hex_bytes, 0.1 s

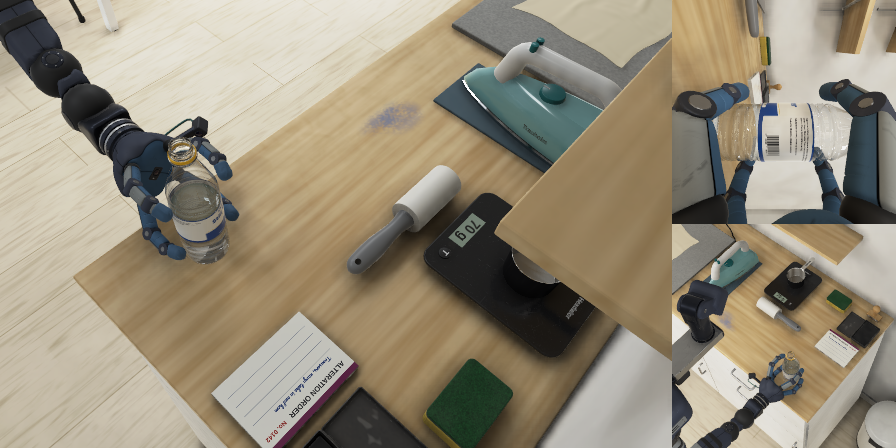R -144 586 400, 72 0 -69, -49 -71 -51, 108, tips 0 -62 147, 62 0 146, 0 62 146, -62 0 146. Base. Camera 1597, 5 83 55, 100 -5 0

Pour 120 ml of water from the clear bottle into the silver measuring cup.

7FB7FE88F8008008005EE80081A8007D68008008007D680082A800800800800800
